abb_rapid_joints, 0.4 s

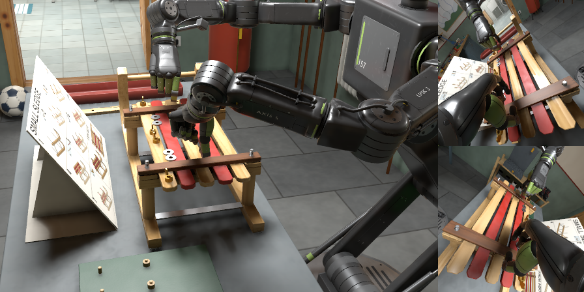R joints 85 31 -75 61 110 -77 -55, 584 -133 178, 0 0 -100, 11 99 0, 15, tips 17 25 106, 17 68 107, 6 43 73, -10 41 61, -22 40 56. L joints 81 31 -68 64 105 -79 -52, 581 139 179, 0 0 -100, -14 99 0, 16, tips 17 -25 107, 18 -69 107, 6 -44 73, -10 -40 62, -22 -39 56. Torso joints 398. Base. Camera 796 1018 703, -25 -83 -49, -96 26 4
T_ROB_R: MoveAbsJ [85.0,30.6,-75.4,61.3,110.3,-76.7,-55.4], vmax, fine, tool0;
T_ROB_R: g_MoveTo 15.2;
T_ROB_R: Set_thumb [17.4,25.5,106.2];
T_ROB_R: Set_index [17.4,68.2,107.3];
T_ROB_R: Set_middle [6.5,43.3,72.7];
T_ROB_R: Set_ring [-9.9,40.8,61.1];
T_ROB_R: Set_little [-22.2,40.4,56.0];
T_ROB_L: MoveAbsJ [81.2,31.5,-68.0,63.9,104.5,-78.8,-52.1], vmax, fine, tool0;
T_ROB_L: g_MoveTo 16.2;
T_ROB_L: Set_thumb [16.9,-25.0,106.6];
T_ROB_L: Set_index [17.6,-68.6,107.5];
T_ROB_L: Set_middle [6.3,-43.7,73.0];
T_ROB_L: Set_ring [-9.8,-40.0,62.2];
T_ROB_L: Set_little [-21.5,-39.2,55.8];
Set_torso [397.6];
Set_base [0.0,0.0,0.0];

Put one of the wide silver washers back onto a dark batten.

T_ROB_R: MoveAbsJ [85.6,33.3,-77.4,68.9,103.0,-66.9,-35.0], vmax, fine, tool0;
T_ROB_R: Set_thumb [17.4,25.9,106.2];
T_ROB_R: Set_index [17.5,67.5,107.1];
T_ROB_R: Set_middle [6.5,43.5,73.9];
T_ROB_R: Set_ring [-9.9,39.3,64.7];
T_ROB_R: Set_little [-21.3,39.9,58.5];
T_ROB_L: MoveAbsJ [81.3,33.8,-69.5,70.9,97.1,-70.3,-32.0], vmax, fine, tool0;
T_ROB_L: g_MoveTo 16.0;
T_ROB_L: Set_thumb [16.8,-25.1,106.6];
T_ROB_L: Set_index [16.7,-68.6,107.6];
T_ROB_L: Set_middle [6.3,-43.7,73.5];
T_ROB_L: Set_ring [-9.8,-40.1,65.5];
T_ROB_L: Set_little [-21.3,-40.2,58.3];
